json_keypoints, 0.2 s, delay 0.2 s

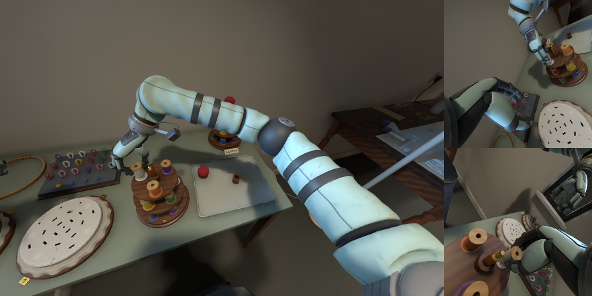R 508 81 180, 0 0 -100, -26 97 0, 20, tips 13 23 104, 20 56 105, 6 56 105. L 466 295 272, 0 -1 -100, -82 57 0, 39, tips 12 -13 104, 20 -65 105, 5 -65 105. Base. Head -20 31. Camera 211 -29 520, 64 -29 -71, -33 -94 9
{"right": {"points": [508.5, 80.3, 300.3, 513.2, 61.2, 180.3, 502.8, 99.9, 180.4], "thumb": [13.4, 23.2, 104.2], "index": [20.3, 56.0, 105.3], "middle": [5.6, 55.6, 105.0]}, "left": {"points": [466.0, 296.2, 391.6, 441.7, 312.0, 271.5, 490.1, 278.5, 271.8], "thumb": [12.4, -13.5, 104.2], "index": [20.1, -65.0, 105.4], "middle": [5.4, -64.9, 105.2]}, "base": [0.0, 0.0, 0.000], "head": [-0.346, 0.546]}

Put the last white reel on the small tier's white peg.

{"right": {"points": [508.9, 80.7, 289.7, 511.9, 68.1, 169.6, 505.0, 93.7, 169.7], "thumb": [13.4, 24.2, 104.2], "index": [20.3, 55.0, 105.3], "middle": [5.6, 54.6, 105.0]}, "left": {"points": [466.0, 295.9, 391.7, 441.5, 311.9, 271.6, 490.3, 278.0, 271.8], "thumb": [12.5, -13.5, 104.2], "index": [20.1, -65.6, 105.4], "middle": [5.4, -64.6, 105.1]}, "base": [0.0, -0.1, 0.000]}
